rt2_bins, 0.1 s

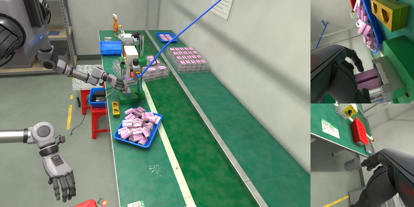R 189 -479 172, -19 -40 -90, 77 -62 12, 96, tips 15 -12 123, 26 105 124, 5 106 125, -16 106 122, -40 102 103. L 475 284 116, 93 7 -36, -12 98 -12, 22, tips 15 -20 109, 23 -71 110, 5 -44 71, -11 -40 63, -27 -38 57. Base. Camera 419 -916 912, 19 77 -61, 98 -17 8

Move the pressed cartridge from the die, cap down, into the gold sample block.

0 128 128 128 128 128 128 0 128 128 128 128 128 128 128 128 128 128 128 128 128 128 128 125 128 132 128 128 128 236 128 128 128 128 128 128 128 128 128 128 128 128 128 128 127 128 128 128
